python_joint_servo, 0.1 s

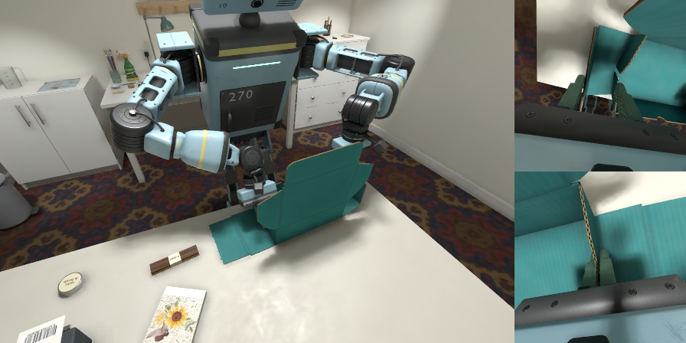R joints 103 33 -110 109 -139 66 -90, 515 -125 819, 49 4 -87, 7 -100 0, 3. L joints 106 38 -92 103 -96 85 -111, 486 167 913, 1 -1 -100, 7 -100 2, 50. Torso joints 442. Base. Camera 954 -303 1391, -74 27 -62, 36 93 -2
right.servo_j([1.794, 0.572, -1.924, 1.908, -2.425, 1.144, -1.575])
right.gripper.move(0.003)
left.servo_j([1.856, 0.671, -1.600, 1.806, -1.680, 1.479, -1.936])
left.gripper.move(0.050)
torso.move(0.442)
base.move(0.000, 0.000, 0.000)

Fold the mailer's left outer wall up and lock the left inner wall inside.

right.servo_j([1.779, 0.564, -1.932, 1.893, -2.446, 1.138, -1.565])
right.gripper.move(0.000)
left.servo_j([1.841, 0.798, -1.558, 1.841, -1.623, 1.395, -2.036])
torso.move(0.441)
